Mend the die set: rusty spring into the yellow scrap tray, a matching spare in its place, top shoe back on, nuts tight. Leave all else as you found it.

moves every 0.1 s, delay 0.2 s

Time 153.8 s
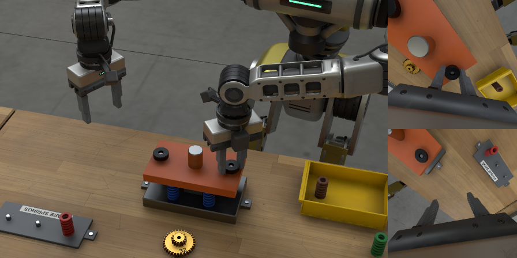C539 R454691499500600500426500433068e448652569 L523713479500600500596500528033e594647476

L501500499499559500500
L500500499500559500500
L501500499500560500500
L501500500500557500500
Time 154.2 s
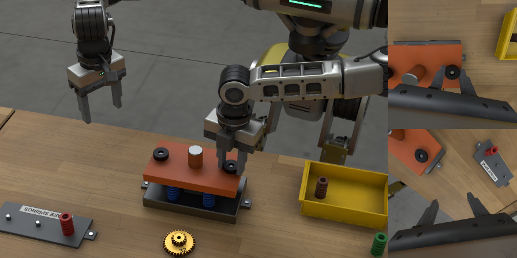C539 R454691499500600500426500433068e448652569 L523713479500600500582500443033e595648476

L501500500500536500500
hold
hold
L500500499500502500500
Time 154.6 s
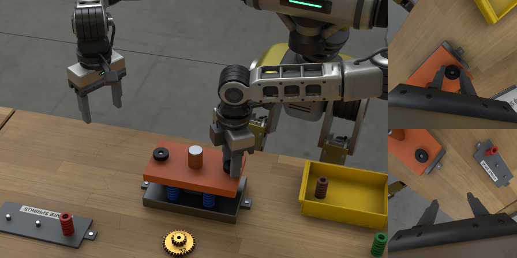C539 R454691499500600500426500433068e448652569 L523713479500600500533500405033e595649476

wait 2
L500500499500502500525
hold
L500500500
hold
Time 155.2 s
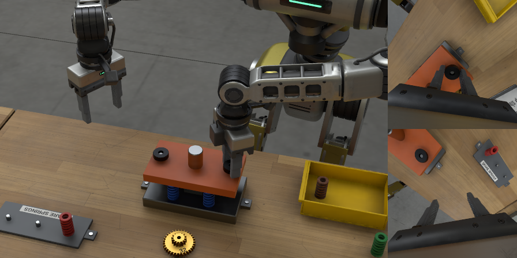C539 R454691499500600500426500433068e448652569 L523713478500600500532500405050e595649476

L500498501
L500489501
L503478500500500500503
L514472497500498500500
